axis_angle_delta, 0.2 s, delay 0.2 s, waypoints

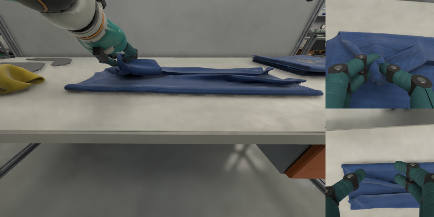R 400 -246 992, 0 -1 -100, 1 100 -1, 45, tips 0 -32 146, 12 30 147, -12 31 147. L 549 116 872, 86 -2 -51, -2 -100 1, 0, tips 0 5 141, 12 -8 144, -12 -7 144. Base. Head 0 32. Camera 185 0 932, 85 0 -53, 0 -100 0

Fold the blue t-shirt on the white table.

right position: 0.0 -0.1 -0.1; rotation: 0.15 0.89 0.42 0.1; gripper: 4.5; thumb: 0.0 0.0 0.0; index: 0.0 0.0 0.0; middle: 0.0 0.0 0.0
left position: -1.0 -0.2 -1.0; rotation: 0.06 -0.99 -0.15 2.9; gripper: 0.0; thumb: 0.0 -2.0 -1.3; index: 0.0 1.9 -1.0; middle: 0.0 1.8 -0.9
base: 0.1 0.0 0.0
